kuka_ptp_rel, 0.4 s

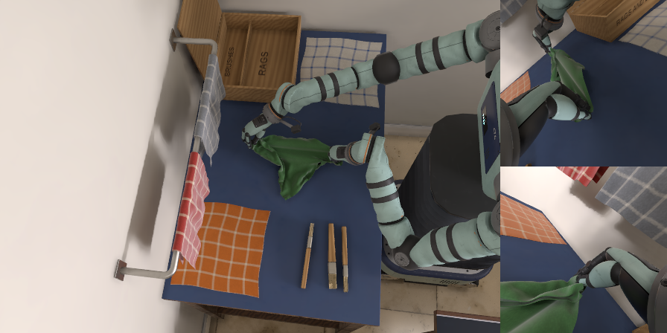R joints 61 12 -24 48 54 -42 6, 711 -32 69, 24 27 -93, 85 40 34, 0, tips 16 33 106, 19 41 105, 4 35 104. L joints 40 14 -42 110 60 -119 100, 426 -16 63, -21 -19 -96, -98 9 20, 0, tips 10 -38 105, 18 -45 106, 1 -47 109. Torso joints 237. Base. Camera 519 560 1364, 13 -37 -92, -99 -12 -9

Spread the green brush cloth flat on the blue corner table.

R: GRIP(0.4)
L: GRIP(0.2)
